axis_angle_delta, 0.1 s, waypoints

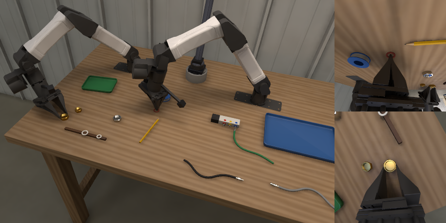R 474 -404 818, 13 48 -87, 96 -27 -1, 29. L 292 -78 813, -11 -26 -96, 91 -41 1, 0. Camera 1046 244 1541, -69 -26 -67, -37 93 3

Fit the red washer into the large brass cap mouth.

right position: 0.0 0.0 0.0; rotation: 0.35 0.89 0.29 0.3; gripper: 1.9
left position: 0.1 0.2 0.0; rotation: -0.84 0.01 -0.55 0.5
